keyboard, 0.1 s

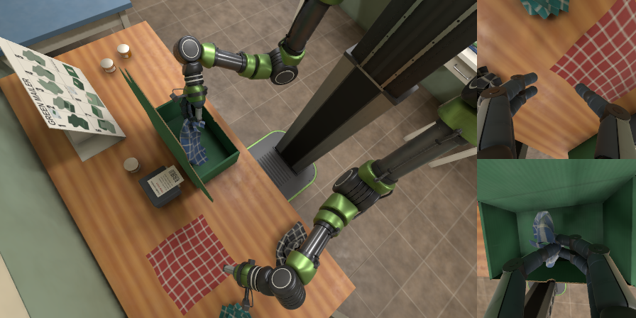R -90 750 406, -19 93 -32, -61 14 78, 0, tips 0 -5 140, 12 8 144, -12 8 144. L 106 812 -116, -7 100 -5, -97 -6 23, 59, tips 0 39 146, 12 -37 147, -12 -37 147. Base. Camera 934, 11 94 32, 99 -12 0

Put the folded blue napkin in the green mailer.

R> a5 f5 w6 i1
